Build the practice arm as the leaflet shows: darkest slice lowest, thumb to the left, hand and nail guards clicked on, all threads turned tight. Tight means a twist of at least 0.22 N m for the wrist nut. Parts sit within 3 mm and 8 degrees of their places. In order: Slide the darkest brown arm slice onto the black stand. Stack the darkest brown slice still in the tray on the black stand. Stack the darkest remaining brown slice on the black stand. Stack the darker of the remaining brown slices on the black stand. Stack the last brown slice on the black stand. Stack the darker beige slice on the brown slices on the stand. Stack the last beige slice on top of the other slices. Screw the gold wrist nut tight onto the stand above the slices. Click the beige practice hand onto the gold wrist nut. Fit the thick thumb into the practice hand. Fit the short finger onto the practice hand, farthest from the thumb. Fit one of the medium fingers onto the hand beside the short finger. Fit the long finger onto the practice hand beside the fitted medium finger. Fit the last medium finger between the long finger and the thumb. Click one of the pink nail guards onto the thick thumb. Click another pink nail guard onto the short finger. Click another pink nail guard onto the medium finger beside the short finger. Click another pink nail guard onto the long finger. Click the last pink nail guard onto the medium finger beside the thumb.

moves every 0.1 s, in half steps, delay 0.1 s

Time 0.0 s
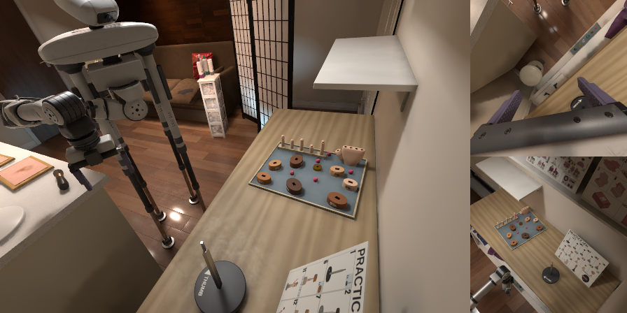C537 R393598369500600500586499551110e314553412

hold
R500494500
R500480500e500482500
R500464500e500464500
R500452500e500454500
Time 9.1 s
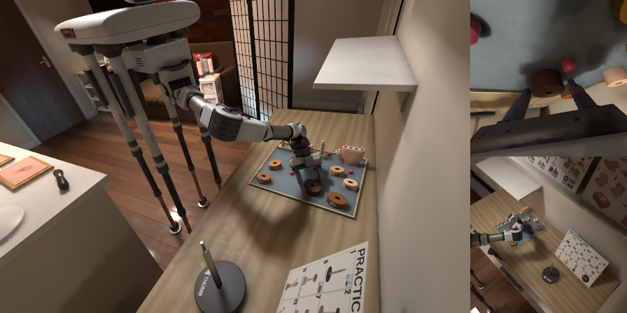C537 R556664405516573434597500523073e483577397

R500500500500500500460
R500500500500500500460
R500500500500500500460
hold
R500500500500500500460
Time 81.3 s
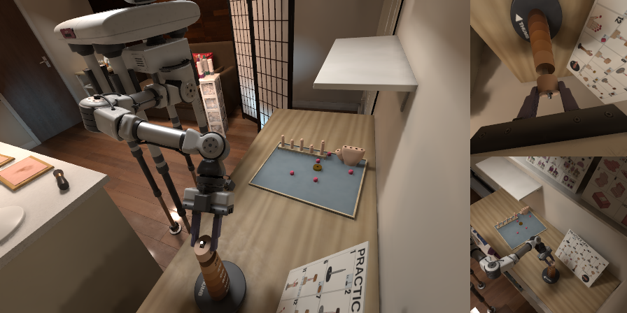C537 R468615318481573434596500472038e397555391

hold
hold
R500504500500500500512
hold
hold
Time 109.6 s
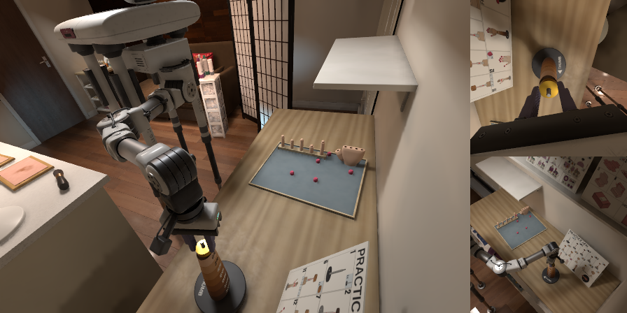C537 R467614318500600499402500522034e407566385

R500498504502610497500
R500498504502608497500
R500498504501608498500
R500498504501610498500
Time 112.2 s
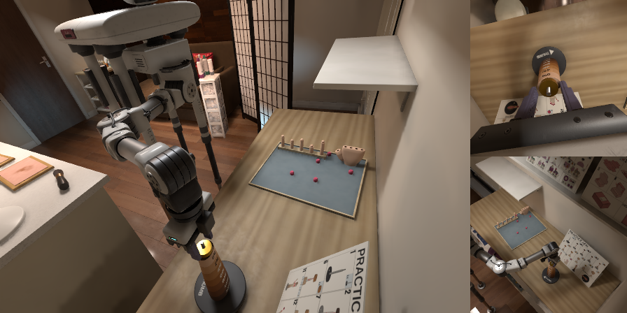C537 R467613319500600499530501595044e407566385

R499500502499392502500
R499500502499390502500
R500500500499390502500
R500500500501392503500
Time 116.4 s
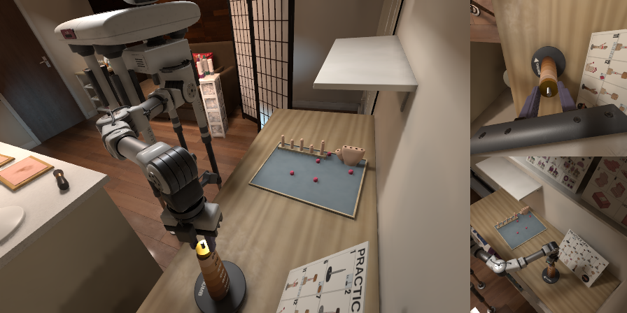C537 R468613319500600499595500469034e407565386

R496500500498610499500
R496500500498610499500
R496500500498610499500
R495500501501610498500
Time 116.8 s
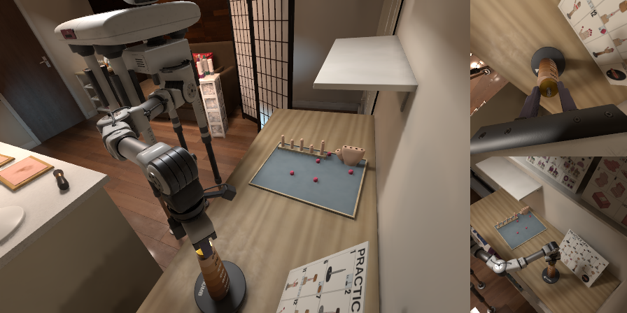C537 R468613319500600499546500411034e407565385

R495500501501610498500e498508499
R495500501500610500500
R495500501500610500500
R493500503500610500500
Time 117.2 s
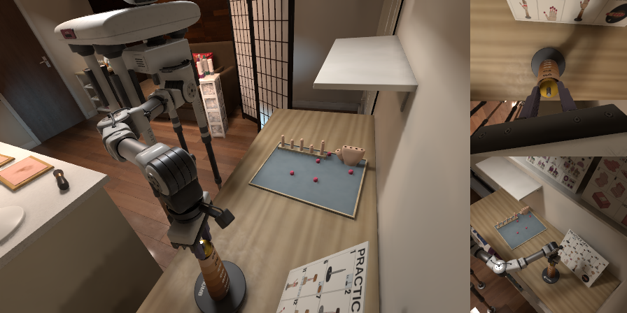C537 R468614318500600499470499405034e407566385

R493500503503610499500
R495500504503610499500
R495500504503610499500
R495500504503610499500
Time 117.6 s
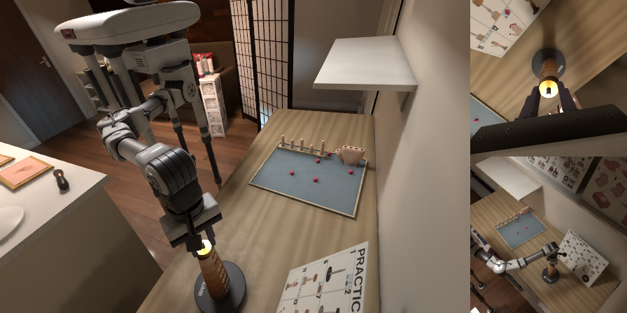C537 R468614318500600499411500454034e407566386

R497500505503610499500
R498500503501610498500e501508498
R498500503501610498500
R497498505501610498500
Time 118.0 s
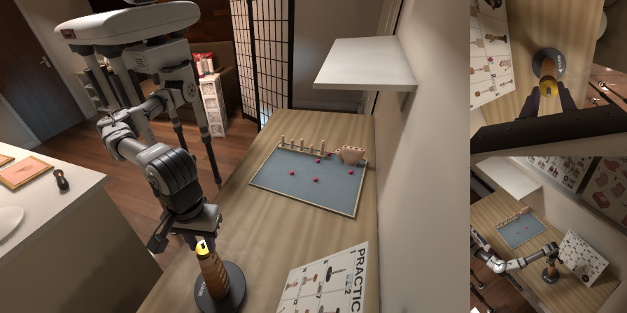C537 R467614318500600499405500531034e407566385

R498498503502610497500
R498498503502610497500
R498498503501610498500
R498498503501610498500
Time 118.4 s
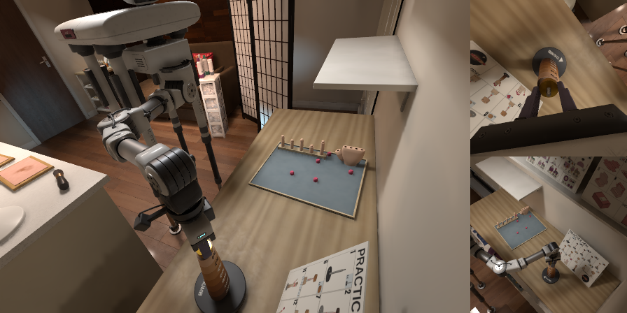C537 R467614318500600499455501589034e407566385

R499498502501610498500
R499498502501610498500
R499498502500586500500e500506500
R499498502500542500500
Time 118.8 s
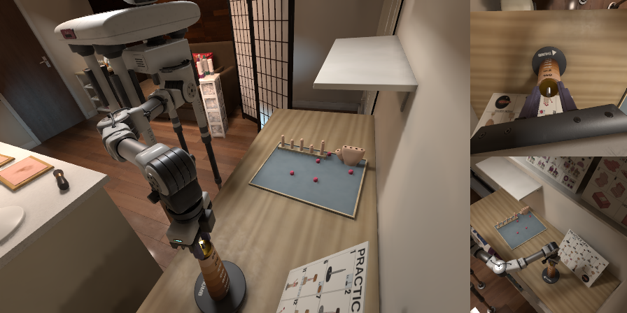C537 R467614319500600499531501595034e407566386

R499498502500512500500
hold
hold
R500498500500498500510
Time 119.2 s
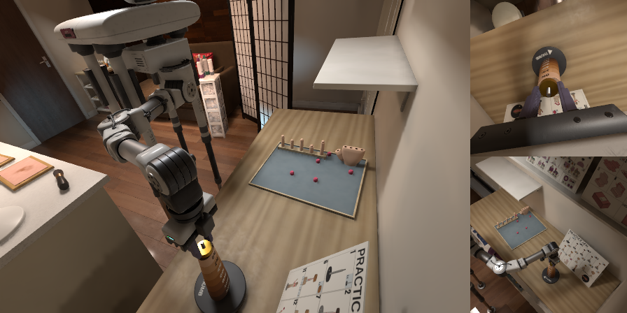C537 R467614319500600499549501587034e407567385

hold
hold
hold
hold
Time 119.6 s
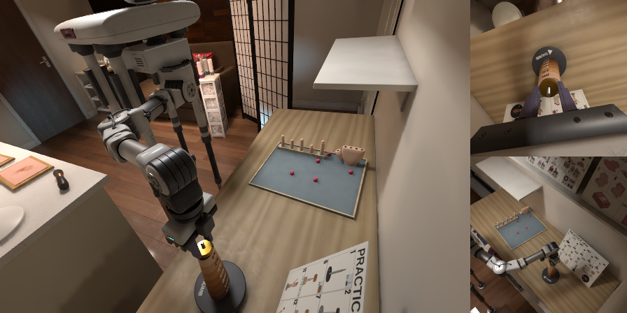C537 R467614319500600499549501587039e407567385

hold
R500502500500478500500
R500502500500436500500
R499500502500404500500
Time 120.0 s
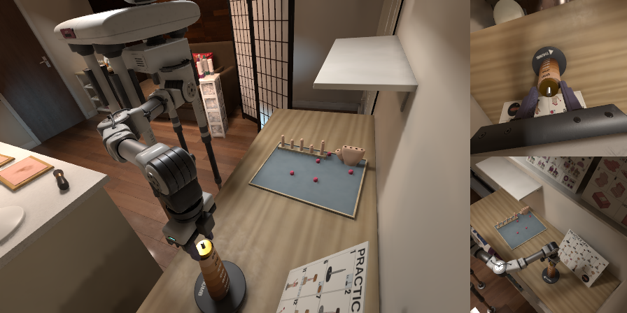C537 R467614319500600499538501592044e407567385

R500500500500392500500
R500500500499392502500
R500500500499392502500
R500500500499392502500
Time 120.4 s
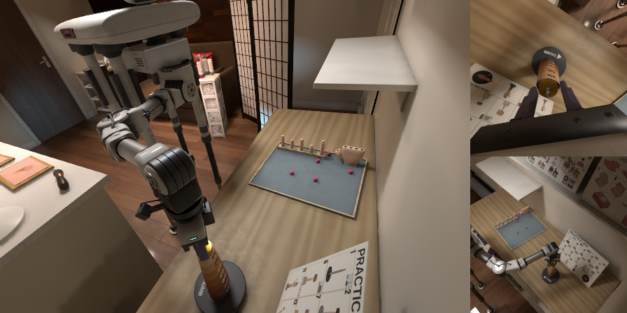C537 R467614319500600499463501593044e407566386

R500500500501392503500
R500500500501390503500
R500500500499390502500
R500502500500392500500
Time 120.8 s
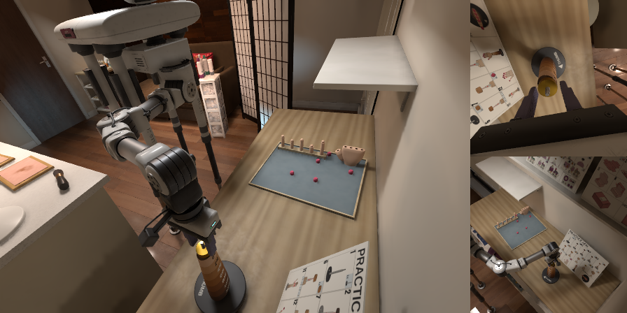C537 R467614319500600500408500539044e407566385

R500500500500392500500
R500500500499392502500
R500500500499392502500
R500500500499392502500e501506498
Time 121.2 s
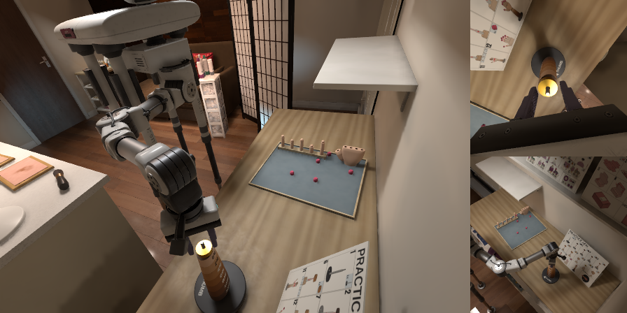C537 R467614319500600499407499463044e407565386

R500500500500392500500
R500502500502392501500
R500502500501392503500
R502500501499392502500
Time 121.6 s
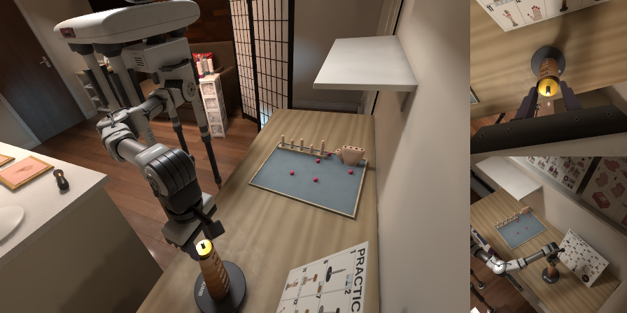C537 R467614319500600500460500408044e407566386

R500500500500392500500
R498500499500392500500
R500500500499392502500
R500500500499390502500
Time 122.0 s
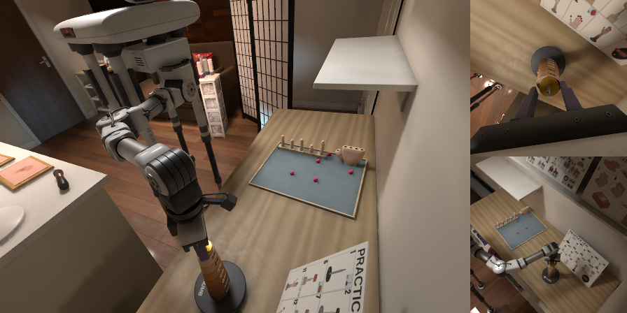C537 R467614319500600499537499407044e407565386

R500500500499390502500
R500502500502392501500
R500502500502392501500
R500500500499392502500e501506498
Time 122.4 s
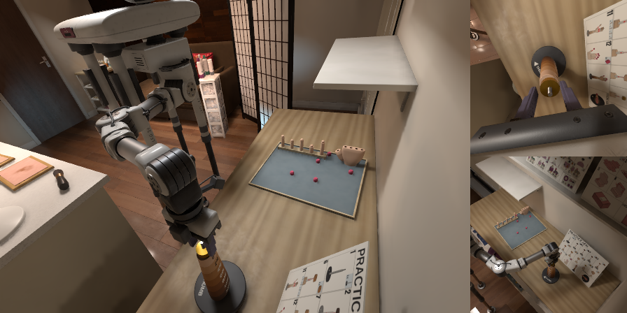C537 R467614319500600500592500461044e406565386

R500500500499392502500
R500500500500416500500
R500500500500456500500
R500500500
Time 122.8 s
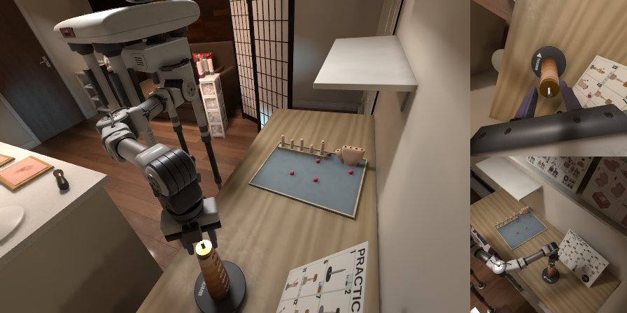C537 R467614319500600499597500526044e407566386

hold
R500500500500502500460
R500500500500502500460
R500500500500500500460
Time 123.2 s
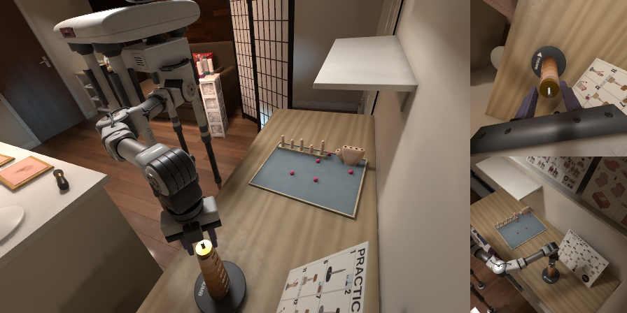C537 R467614319500600499596500527044e406566386

hold
R498500499500500500465
hold
R498500499500524500500
R498500499500568500500
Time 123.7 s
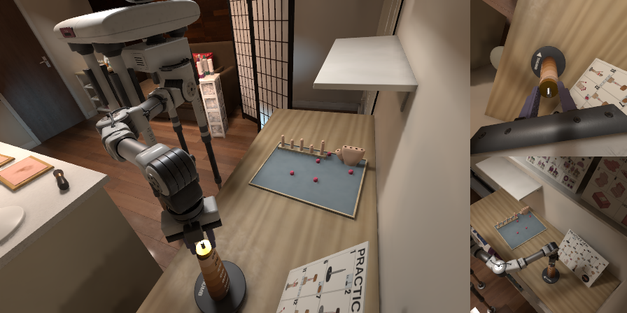C537 R468614319500600499596500528034e406566386

R498500499500600500500
R498500499501612498500
R498500499501614498500
R496500500501614498500
